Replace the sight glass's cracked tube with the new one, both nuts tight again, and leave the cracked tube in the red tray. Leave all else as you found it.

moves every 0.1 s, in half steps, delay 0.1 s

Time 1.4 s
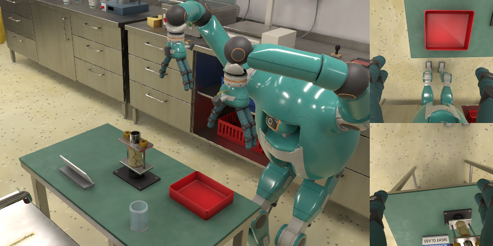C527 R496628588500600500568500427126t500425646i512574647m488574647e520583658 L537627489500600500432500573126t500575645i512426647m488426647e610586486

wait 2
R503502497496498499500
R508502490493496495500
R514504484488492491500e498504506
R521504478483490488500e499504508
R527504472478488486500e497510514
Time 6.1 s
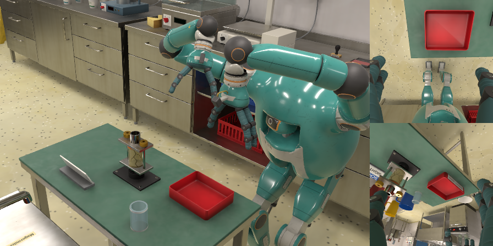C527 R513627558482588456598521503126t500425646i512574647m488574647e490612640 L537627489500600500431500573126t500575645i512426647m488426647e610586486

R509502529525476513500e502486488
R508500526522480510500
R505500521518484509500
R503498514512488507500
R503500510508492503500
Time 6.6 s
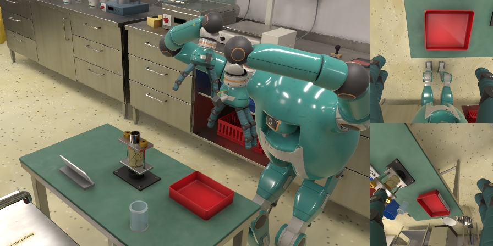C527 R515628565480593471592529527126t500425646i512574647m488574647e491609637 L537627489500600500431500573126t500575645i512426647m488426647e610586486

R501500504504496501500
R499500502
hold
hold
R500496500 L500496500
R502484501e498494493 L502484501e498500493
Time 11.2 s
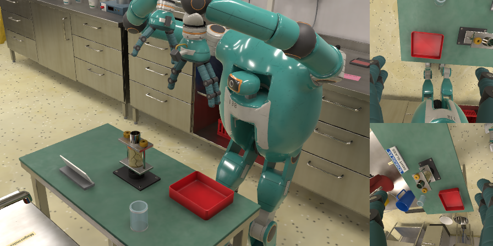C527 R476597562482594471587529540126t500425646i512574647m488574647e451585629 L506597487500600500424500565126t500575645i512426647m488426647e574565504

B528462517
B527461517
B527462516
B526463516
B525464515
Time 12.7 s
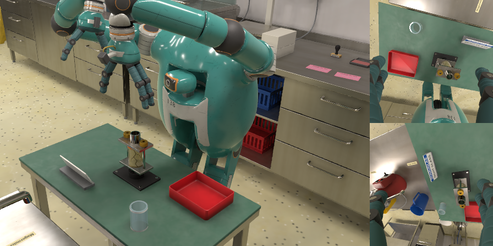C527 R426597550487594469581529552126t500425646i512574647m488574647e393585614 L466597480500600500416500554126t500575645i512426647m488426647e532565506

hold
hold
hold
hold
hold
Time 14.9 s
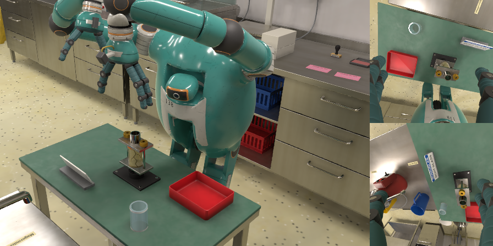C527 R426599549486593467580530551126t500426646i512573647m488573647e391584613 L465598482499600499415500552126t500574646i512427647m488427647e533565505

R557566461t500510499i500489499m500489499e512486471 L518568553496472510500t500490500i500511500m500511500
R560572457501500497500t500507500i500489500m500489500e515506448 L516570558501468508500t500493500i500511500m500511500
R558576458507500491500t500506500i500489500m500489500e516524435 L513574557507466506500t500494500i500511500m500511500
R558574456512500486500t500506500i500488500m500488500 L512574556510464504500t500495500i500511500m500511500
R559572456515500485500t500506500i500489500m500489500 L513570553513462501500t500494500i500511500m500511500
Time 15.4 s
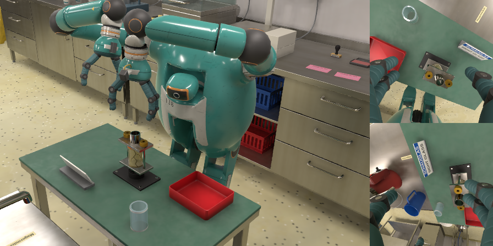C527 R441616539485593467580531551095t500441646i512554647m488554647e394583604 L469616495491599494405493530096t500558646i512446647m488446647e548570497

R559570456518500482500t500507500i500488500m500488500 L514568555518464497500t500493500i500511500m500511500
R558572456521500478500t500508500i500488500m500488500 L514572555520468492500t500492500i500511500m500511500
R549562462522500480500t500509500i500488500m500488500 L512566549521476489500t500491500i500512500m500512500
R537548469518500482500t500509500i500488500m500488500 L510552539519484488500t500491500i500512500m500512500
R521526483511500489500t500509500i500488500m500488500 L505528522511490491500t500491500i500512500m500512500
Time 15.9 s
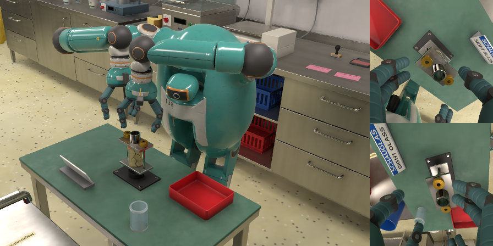C527 R456635528501599485584507554067t500452646i512537647m488537647e402595586 L473634510496600507400496499069t500548646i512462647m488462647e549577493

R507510495505500496500t500509500i500495500m500495500 L501510508t500491500i500511500m500511500
Rt500512500i500494500m500494500 Lt500489500i500506500m500506500
Rt500512500i500496500m500496500 Lt500488500i500504500m500504500
R500500500t500512500 Lt500488500
Rt500508498i500492498m500492498 Lt500492498i500508498m500508498
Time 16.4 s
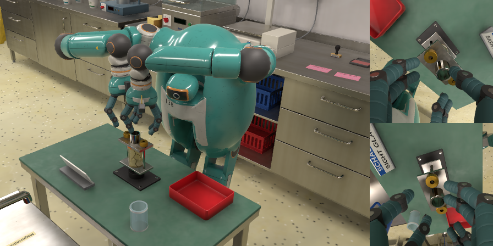C527 R459638526506599490584500554040t500468646i512525647m488525647e404598583 L474638513499599512400500494041t500533646i512475647m488475647e548579493

R500502500t500503500i500499500m500499500 L500502500t500496500i500501500m500501500
R500518500t500502500 L500518500t500498500
R502536499 L500538500
R501544497t500501500 L500546500
R501538497 L502540499i500499500m500499500
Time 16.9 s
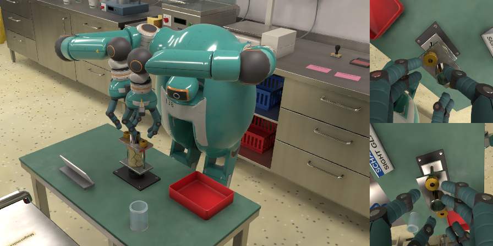C527 R459644526507599490584500554030t500476645i512523647m488523647e403601583 L474643513499599512400500494030t500525646i512478647m488478647e547583492

R500530500 L502530499
R501520502t500503500i500496500m500496500 L500520500t500496500i500504500m500504500e500504500
R500510500t500510500i500495500m500495500 L500510500t500494500i500506500m500506500e500498500
R500504500t500505500i500495500m500495500
Rt500505500i500495500m500495500 L500502500502498499500t500494500i500506500m500506500
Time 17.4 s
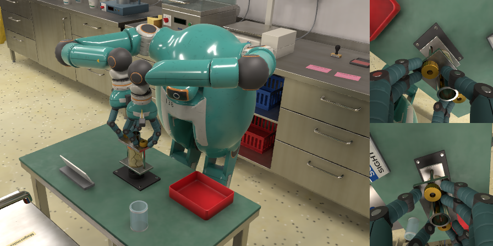C527 R459649525506599490584500554024t500479646i512520647m488520647e403604583 L474649513499599512400500494025t500522646i512480647m488480647e547584492

R500500500500498500500t500501500i500495500m500495500 L500500500t500497500i500502500m500502500
Rt500505498i500497499m500496499 L500500500500498500500t500488495i500509496m500509496
Rt500518492i500488495m500487495 Lt500477489i500519492m500519492
R500502500500498500500t500529484i500479490m500479490 Lt500470483i500524489m500524489
R500500500500494500500t500532481i500476488m500476488 L500500500500494500500t500470482i500524488m500524488
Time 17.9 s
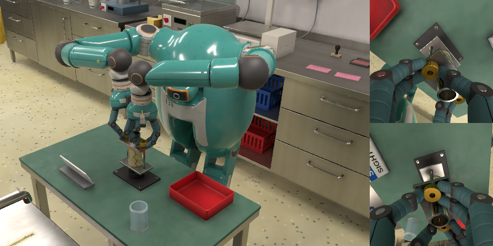C527 R459649526507599490583500555016t500483645i512516646m488516647e403604583 L474650513499599512400500493015t500517645i512485646m488484646e547584492

R500500500500470500500t500532482i500476489m500475488 L502498499500468500500t500469482i500525488m500525488
R502498499500438500500i500476489 L502498499500438500500
R501498497500412500500 L504498498500414500500
R502498499499398498500 L504498498500400500500
R502498499499402498500e508498492 L504498498500402500500
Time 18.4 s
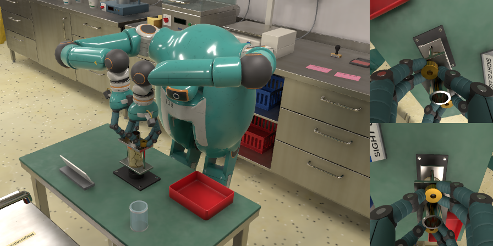C527 R459650525511599495547500588013t500485644i512515646m488515646e404606582 L474650512494599511415500447013t500516645i512485646m488486646e551582492

R502498499500416500500 L504498498500414500500
R502498499500446500500 L502498499500446500500
hold
hold
R501498502498500501500
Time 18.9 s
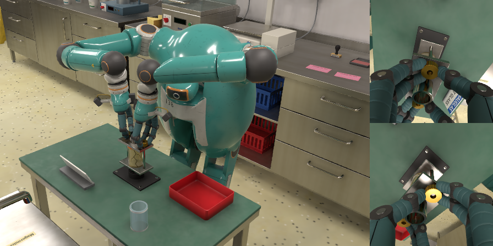C527 R459650525513599501499500600013t500485644i512515646m488515646e405605581 L474650512490599506452501412013t500516645i512485646m488486646e552579492

hold
hold
Rt500525487i500481492m500479490 L502498499498498501500t500475486i500521491m500520491
R501496502500498500500t500510496i500493497m500492497 L502496499t500490496i500508497m500508497
Rt500499500i500501500m500501500 Lt500501500i500499500m500499500
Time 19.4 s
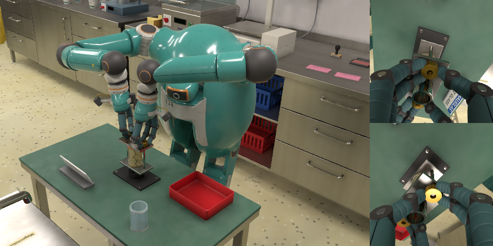C527 R459650525512599500498500600013t500485644i512515646m488515646e405605581 L474650512490599506452500412014t500516645i512485646m488486646e552579492

R502496499500498500500t500498500i500502500m500502500 L502496499501498502500t500502500i500498500m500498500
Rt500498500i500503500m500503500 Lt500503500i500497500m500498500
R500498500500504500500t500498500i500503500m500503500 L502498499500504500500t500503500i500497500m500498500
R499500503500538500500 L502500499500536500500
R497502503500576500500 L502502499500570500500m500499499e493512499
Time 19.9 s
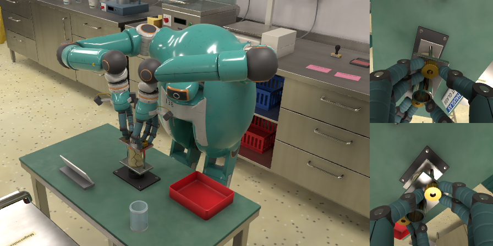C527 R459649525512599500501500600021t500481645i512519646m488519647e405605581 L474649512489599506450500414022t500520645i512481646m488481647e553579492

R496502506500594500500t500498500i500501500m500502500 L499502498500588500500
R496500506500596500500t500499500 L498500496500592500500
R499502507500598500500t500499500i500501500 L498502496500592500500
R500500506500598500500t500499500i500501500 L498500496500592500500m500499501
R503500507500598500500t500498500i500501500 L497500497500592500500
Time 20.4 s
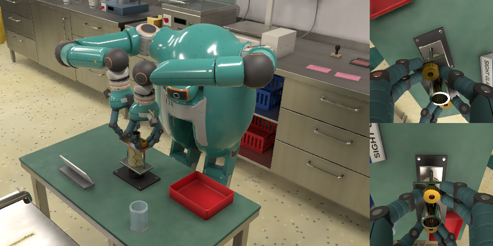C527 R459649526509599491570500571024t500479645i512520646m488521647e403604584 L474649512496599512405500468024t500521645i512480646m488481646e550583492

R505500507500592500500t500502501i500497501m500496500e504486494 L495500498500586500500t500498500i500503500m500502500
R503500503500560500500t500508498i500495499m500494498 L495500498500556500500t500493498i500505499m500505499
R501500502500518500500t500502500i500498500m500497500 L499500498500516500500t500481493i500514495m500514495
R497498499500458500500t500509497i500493498m500493498 L504500498500458500500t500478490i500517493m500517493e514488498
R495498498500408500500t500513495i500491497m500489497 L508500499498408501500t500482492i500512496m500516494
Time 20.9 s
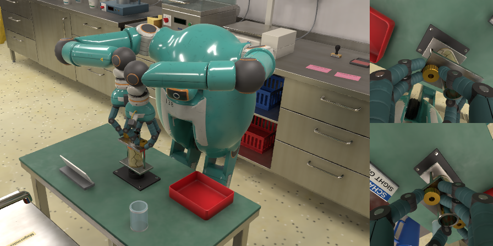C527 R459649527502599488598500518019t500481645i512517646m488518646e403602584 L474649511503599512403500525017t500517644i512486645m488482646e545586492

R494500496500386500500i500491497m500489496 L512498502498384501500t500486494i500504499m500514495
R496500495502382499500t500510497m500490497 L512498504500380500500t500490497i500496503m500511497
R498498494502380499500t500506498i500500501m500492498 L511500506502380499500t500493498i500493503m500508498
R500498494500380500500t500504499i500504502m500494498 L510500509500380500500t500496498i500492503m500506498e519466505
R500500494500382500500t500502499i500505502m500495499 L506500510500380500500t500497499m500505499e510462509
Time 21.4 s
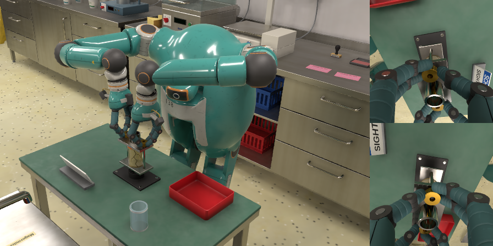C527 R458649526511599495541499591013t500484645i512509643m488518647e403605584 L475649511492599509424500435012t500516645i512493643m488481646e553581492

R501500493500388500500t500501500i500503501m500497499 L504500509500386500500t500498499i500497501m500503499
R500498496500426500500t500501500i500499500m500499500 L503498507500426500500t500499500i500502500m500501500
R500500500498476501500t500501500i500498499m500501500 L502500504500478500500t500499500i500503499m500499500
R500500504498540501500t500499500i500499499m500502500e492494512 L499500498502540499500t500501500i500501499m500498500
R499500509500592500500t500497500i500502500m500504500 L498500494502590499500t500502499i500498499m500496500
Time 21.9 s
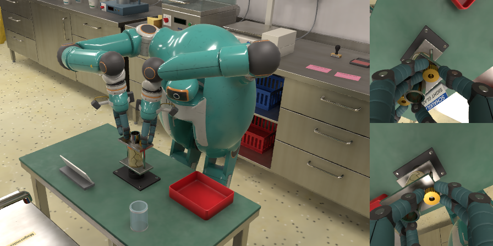C527 R458649525512599503472500596016t500482645i512511645m488519647e405605581 L476649512488599501485500401017t500518645i512489644m488481647e554576493

R501500508500614500500i500503500 L495500493500614500500i500497500
R501502508500618500500t500498499m500501500 L495502493500618500500t500502500m500499500
R503500507500618500500 L493500494500620500500
R505500507500620500500t500499500i500505501e496486506 L492500497501620502500i500496501
R506500504500620500500i500506502 L490500498501618502500t500501500i500494501
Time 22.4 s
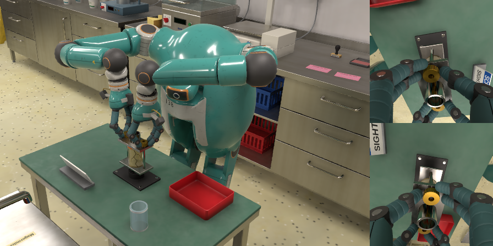C527 R458649527509599492568500573022t500478645i512514644m488522647e402604585 L475649511496599511407500463022t500521645i512487644m488478647e550584491

R508498503500612500500t500503501i500503502m500496500 L493500499500610500500t500498500i500496502m500504500
R505500502500572500500t500503499i500499500m500496499 L496500500500572500500t500497499i500500501m500503499
R502500499500522500500t500514495i500489497m500488496 L497500499500524500500t500487496i500509498m500510497
R497500499500460500500t500506498i500497499m500496499 L504500500498460501500t500498500i500501500m500502500e513486499
R495498498500410500500t500511496i500494498m500492497 L509500501498408501500t500488496i500507498m500510497
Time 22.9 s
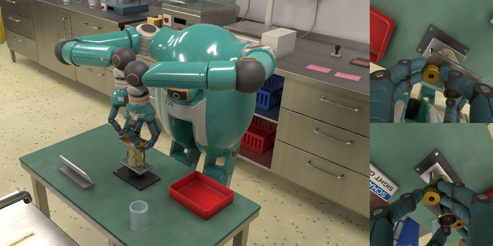C527 R459649527502599488598500518018t500482644i512515645m488518646e403602583 L474649511503599512403500525018t500518644i512485645m488482646e546587492

R494498496500386500500t500514495i500493498m500487496 L510498502500386500500t500481491i500511495m500517493
R496500495500382500500t500512495i500494498m500488496 L510500502500382500500t500481491m500516494
R498498494500380500500t500510497i500497500m500489497 L509500505500382500500t500484493i500506498m500514495e525470503
R500498494500380500500t500506498i500502501m500492498 L509498507500382500500t500488496i500497503m500512497
R500498494500380500500t500504499i500505502m500494499 L506498510500382500500t500490497i500494503m500511497
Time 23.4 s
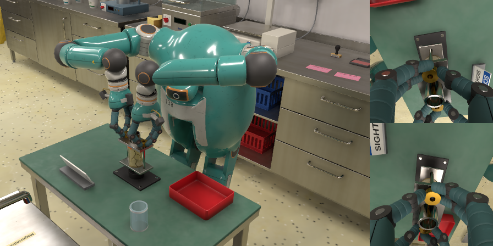C527 R458649526511599495541500591012t500484644i512508643m488518646e402605584 L475649511492599509425500434010t500516644i512495641m488482646e553580492

R500500494500388500500t500503499i500504501m500496499e518496480 L504498509500388500500t500493498i500496502m500508498
R501500497500428500500t500501500i500499500m500498500 L503500507500426500500t500498499i500501499m500503499
R500500500500478500500t500500499i500498499m500501500 L502500504500478500500t500500499i500503498m500499500
R500500504500540500500t500499499i500499499m500502499 L500500500502542499500t500501499i500501498m500498499
R499500507501590502500t500498499i500502499m500504499 L498500494502590499500t500502499i500499499m500497499
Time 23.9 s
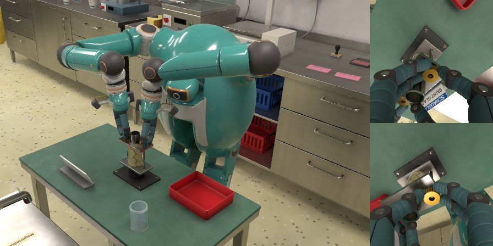C527 R458649525512599504469500595015t500482645i512510644m488519647e405605580 L476649512488599501489500401014t500518645i512493643m488481646e554575493

R499500509501614502500t500498500i500503500 L495500493500614500500i500498500m500498500
R502500510498618501500m500502500 L493500494500618500500
R504500509498618501500m500500501 L491500495500618500500m500501500e480520498
R507500506500618500500i500502500e496486506 L492500497501618502500m500501500e474518500
R508500503500620500500m500499500 L492500497501620502500
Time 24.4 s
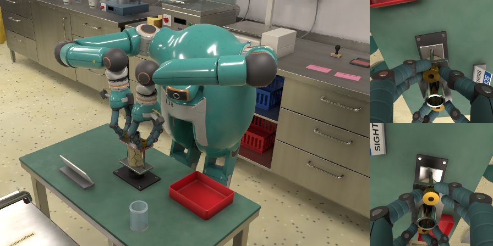C527 R458649527509599492560500580021t500479645i512512644m488522646e402604584 L475649511495599511412501452018t500520644i512492642m488479646e551582492

R508498503500612500500t500502501i500505503m500496500 L493500499500612500500t500500502i500491505m500503501
R505500502500572500500t500502500i500502502m500496499 L496502500500572500500t500497500i500496503m500504499
R500498500500522500500t500513495i500493498m500489496 L498500501498522501500t500484494i500507498m500513495
R497500499500460500500t500523489i500483493m500482493 L504500500498460501500t500472485i500521490m500523490
R495500498502410499500t500516493i500488496m500487496 L508498499500410500500t500477489i500516493m500519492
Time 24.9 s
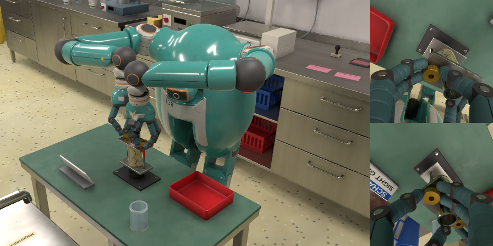C527 R459649527502599488598500522015t500483644i512511644m488518646e403602584 L474649511503599512402500521013t500517644i512492643m488482646e547585492

R494498496501386497500t500509497i500498500m500490497 L512498502500386500500t500482492i500505499m500516494e532476499
R496498495499382498500t500507498i500505503m500492498 L512498504500380500500t500488495i500491506m500513496e531470502
R498498494500380500500t500504499i500507503m500493498 L511498506500380500500t500492497i500485507m500510497e525470503
R500500494500380500500t500502500i500507503m500495499 L508498510500380500500t500496499i500485507m500508498e519470503
R500500494500380500500t500501500m500496499 L506498510500380500500t500498500i500491504m500506499e511468506
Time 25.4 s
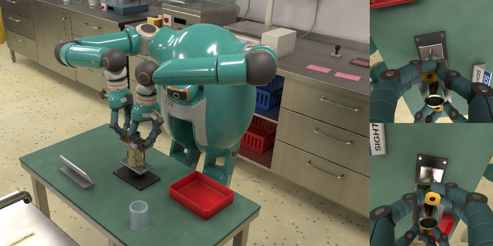C527 R458649526511599495541500591013t500484644i512508644m488518646e403604584 L475649511492599509424500435010t500515644i512497643m488481646e553580492

R500498496498388501500t500501500i500501501m500498500 L504498509500386500500t500499499i500499500m500504499e504470509
R501500497500428500500t500501500i500498500m500499500 L503498507500426500500t500499499i500504498m500501499e501480508
R501500497500470500500t500500499i500498499m500501500 L502500504500470500500t500499499m500499500
R500502500500492500500t500499499i500500499m500502500 L500500500500492500500t500500499i500501499m500497500
Rt500497499i500503499m500504499 Lt500502500i500498500m500496500
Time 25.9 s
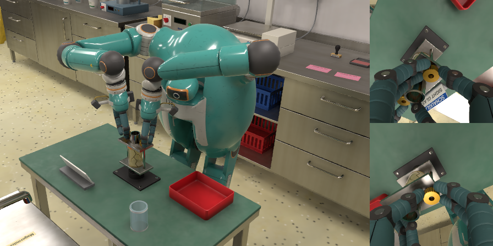C527 R458649525512599504466500594016t500482645i512510645m488519647e406605580 L476649513488599501491500400015t500518644i512492645m488481646e554574494

Rm500503500
Rm500501500 Lt500501500i500498500m500499500
R500500500500508500500i500506500 L500500500500508500500i500493500m500501500
R499500503500548500500t500499501i500507501 L499500498500548500500t500501500i500491501
R499500507498592501500i500506502 L498500494502592499500t500502501i500491502
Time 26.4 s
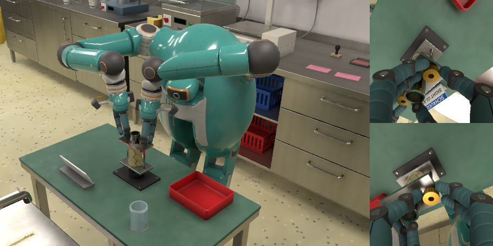C527 R458649525512599504468500595022t500479644i512514645m488522646e406605580 L476649513488599501490500401020t500520644i512488644m488478646e554575494

R501500508498614501500t500499501i500504502 L494500492503614501500
R503500507500618500500e487490516 L495500493501618502500
R505500507500618500500i500502500e491486510 L493500494498618501500
R505498507500620500500i500501500 L492500497500620500500i500499500
R507500506500620500500 L491502499500620500500t500501500i500499500m500499500
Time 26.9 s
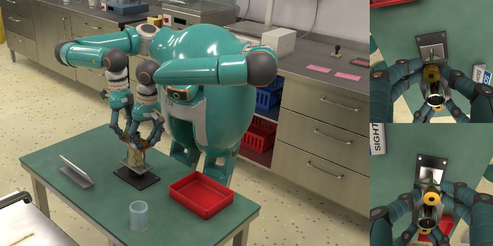C527 R458649527510599492560500580026t500478645i512521647m488521646e402603585 L475649511494599511412500452026t500522645i512480646m488479646e552582492

R508500503500612500500t500504500i500496500m500496500 L493502499501612502500t500497500i500503500m500503500e469512504
R505500502500572500500t500508498i500494499m500495499 L496500500500572500500t500496499i500503499m500502499
R500500500500522500500t500503500i500497500m500498500 L500498500500522500500t500486495i500511497m500510497
R497500499502460499500t500509497i500494498m500494498 L503498501498460501500t500497500i500502500m500501500
R495500498502410499500t500515494i500490496m500488496 L506500500498410501500t500487495i500509497m500509497
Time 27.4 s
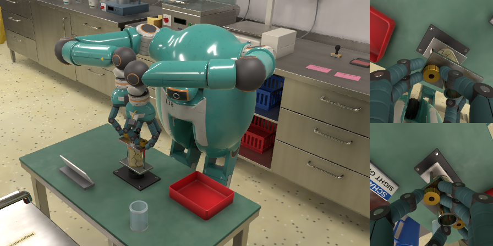C527 R459649527502599488598500522020t500481645i512517646m488519646e403602584 L474649511503599512402500521017t500518644i512485645m488482645e546585492

R494498496499386498500t500515494i500490496m500487496 L509500501500386500500t500478489i500514494m500518493
R496498495499382498500t500513495i500493498 L510500502500380500500t500482492i500511496m500515495
R498498494500380500500t500509496i500499500m500489497 L511498506500380500500t500486494i500505499
R500498494500380500500t500506498i500502502m500492498e512500486 L510498509500382500500t500487495i500499501m500513496e520466507
R500498494500380500500t500504499i500505502m500494498 L506498510500382500500t500488495i500498501m500512496
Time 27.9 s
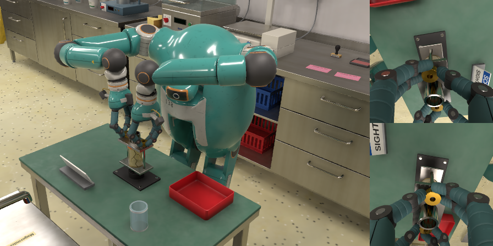C527 R458649526511599495541500591012t500484644i512508643m488519646e402605584 L475649511492599509425500434011t500515644i512494642m488482646e553581492

R500498496500388500500t500502500i500503502m500496499 L505498511500388500500t500492497m500508498
R501500497500428500500t500501499i500500499m500498499 L503500507500428500500t500497499i500500501m500503499
R500500500500478500500t500500499i500498498m500501500 L502500504500478500500t500501500i500500499m500499500
R500500504500540500500t500499499i500499498m500502500 L500500500502540499500t500502500i500499500m500498500
R499500507498590501500t500498500i500502500m500504500 L498500496502590499500t500502500i500497500m500497500
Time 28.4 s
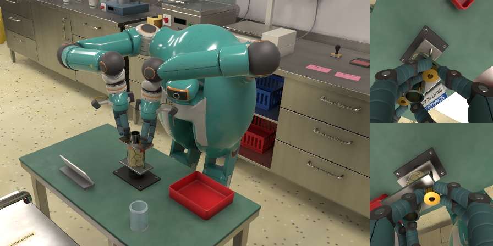C527 R458649525512599504469500595015t500482645i512510643m488519646e406605580 L476649512488599501489500401013t500517644i512494643m488481646e554575493

R499500509498614501500m500503500e482490520 L495500493500614500500t500501499
R502500510500618500500m500501500e485486517 L493500494501620502500m500500499
R504500509500618500500 L493500494500620500500m500502500
R507500506500618500500t500500499i500501500 L492500497500618500500e472518501
R508500503500620500500 L491500499500618500500
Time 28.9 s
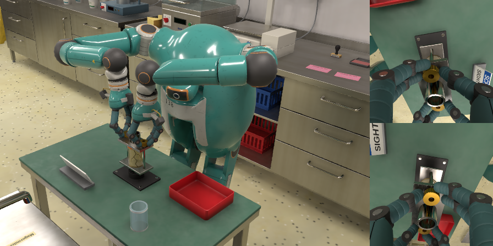C527 R458649527510599492560500580020t500480645i512511643m488522647e402603585 L475649511494599511412500453018t500520644i512491643m488479645e551582491

R508500503500612500500t500501501i500506503m500496500 L491500499501612502500t500500502i500492504m500502501
R505498502500572500500t500506499i500501502m500494499 L496500500501574502500t500497500i500497502m500503499
R503498501500522500500t500517494i500491498m500486495 L500500500500522500500t500484494i500508498m500513496
R497500499502460499500t500527486i500480492m500479491 L504500500498458501500t500476488i500518492m500519492
R495500498502410499500t500521490i500486494m500484493 L508500499498410501500t500481492i500513495m500515495
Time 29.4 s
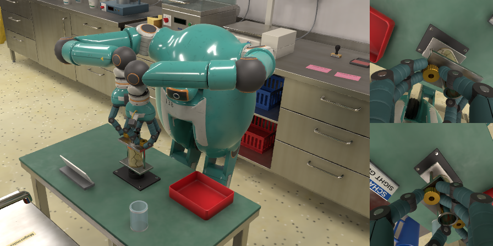C527 R459649527502599488598500518016t500482645i512512645m488518646e403602583 L474649511503599512403500525016t500518644i512489645m488482646e546586492

R497498497499386498500t500515494i500497500m500486496 L512498502500386500500t500484493i500506498e532474499
R498498494499380498500t500508497i500508504m500491497 L510498504500380500500t500488496i500496503m500513496
R498498494500378500500t500502500i500514506m500495499 L511498506500380500500t500493497i500491504m500509497
R500500496500378500500t500501500i500513505m500496499 L510498509500380500500t500496499i500490505m500507498
R500500496500378500500t500500501i500508502m500497499 L506500510502378499500t500498499i500490504m500505498
